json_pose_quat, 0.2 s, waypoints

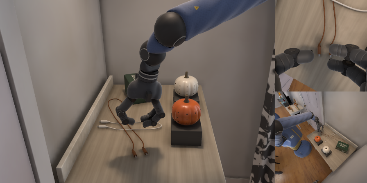R 654 215 114, 20 13 -97, -22 -96 -17, 24, tips 0 -24 158, 15 23 160, -15 23 160. Base. Camera -25 560 586, 81 -42 -42, -47 -88 -4
{"arm": {"position": [0.654, 0.215, 0.114], "rotation": [0.076, -0.986, 0.118, -0.090], "gripper": 0.024, "thumb": [0.000, -0.024, 0.158], "index": [0.015, 0.023, 0.160], "middle": [-0.015, 0.023, 0.160]}, "base": [0.000, 0.000, 0.000]}

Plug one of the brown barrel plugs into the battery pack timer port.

{"arm": {"position": [0.652, 0.229, 0.081], "rotation": [0.034, -0.995, 0.097, -0.020]}}
